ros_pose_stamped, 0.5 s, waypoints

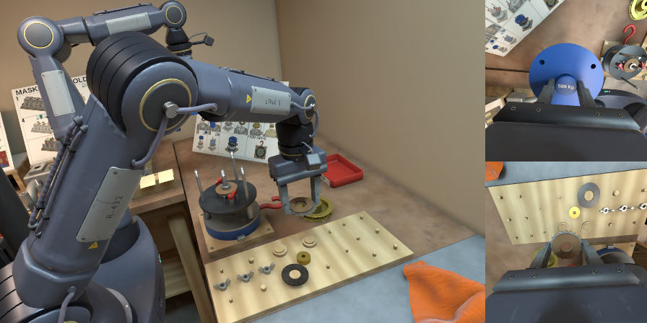R 521 -54 125, 0 0 -100, -100 0 0, 60. L 372 346 313, 0 0 -100, 0 -100 0, 43. Base. Camera 300 -563 525, 19 87 -45, 95 -28 -16
right_pose: {position: {x: 0.5208, y: -0.0544, z: 0.1251}, orientation: {x: 0.707, y: -0.707, z: 0.003, w: 0.000}}
right_gripper: {position: 0.0604}
left_pose: {position: {x: 0.3720, y: 0.3461, z: 0.3127}, orientation: {x: -1.000, y: 0.000, z: 0.001, w: 0.001}}
left_gripper: {position: 0.0433}
base: {forward: 0.0000, left: 0.0000, turn_left: 0.000}

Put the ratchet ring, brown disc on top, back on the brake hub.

right_pose: {position: {x: 0.4568, y: 0.0126, z: 0.2295}, orientation: {x: 0.784, y: -0.620, z: 0.001, w: 0.000}}
right_gripper: {position: 0.0506}
left_pose: {position: {x: 0.3721, y: 0.3462, z: 0.3141}, orientation: {x: -1.000, y: 0.000, z: 0.000, w: 0.001}}
left_gripper: {position: 0.0335}
base: {forward: -0.0001, left: -0.0001, turn_left: 0.000}
